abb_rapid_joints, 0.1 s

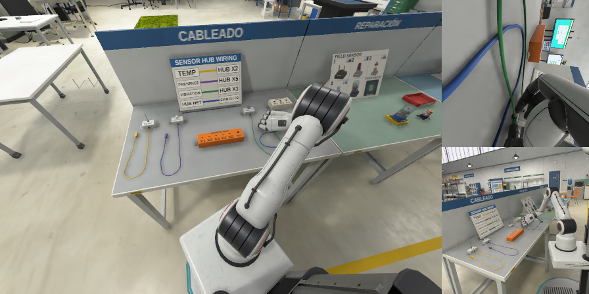R joints 74 40 94 -85 -84 6, 459 -532 6, 74 -38 -56, 46 89 0, 11, tips 24 44 154, 25 90 156, 9 62 106, -14 57 94, -30 55 85. Torso joints 447. Base. Camera 4 112 659, 53 -35 -77, -55 -84 0
MoveAbsJ [74.0,40.4,93.8,-84.7,-84.4,5.6], vmax, fine, tool0;
g_MoveTo 11.0;
Set_thumb [23.7,43.8,153.8];
Set_index [24.9,90.5,156.2];
Set_middle [8.7,61.6,105.7];
Set_ring [-14.1,57.2,94.0];
Set_little [-30.0,55.4,84.5];
Set_torso [446.8];
Set_base [0.0,0.0,0.0];

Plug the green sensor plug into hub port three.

MoveAbsJ [74.0,40.9,93.8,-84.7,-84.3,5.3], vmax, fine, tool0;
g_MoveTo 11.9;
Set_thumb [25.4,42.9,155.7];
Set_index [25.2,90.0,156.2];
Set_middle [8.6,61.6,105.8];
Set_ring [-14.1,57.3,94.3];
Set_little [-30.3,55.4,84.0];
